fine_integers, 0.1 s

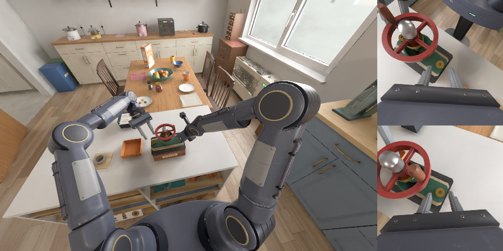R 500 -76 142, 47 29 -83, 52 -85 0, 42. L 534 103 160, -48 -30 -83, -54 84 0, 42. Base. Camera 52 -17 720, 66 -15 -73, -22 -98 0
49954,-7594,14181,-27599,-7778,-8325,4210,53398,10292,15969,7175,-24573,2150,4178,0,0,0

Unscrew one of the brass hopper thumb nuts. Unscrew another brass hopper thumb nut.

50669,-7126,12958,-27597,-7773,-8366,4210,52083,9417,13607,6985,-24653,2040,4178,5,5,-1
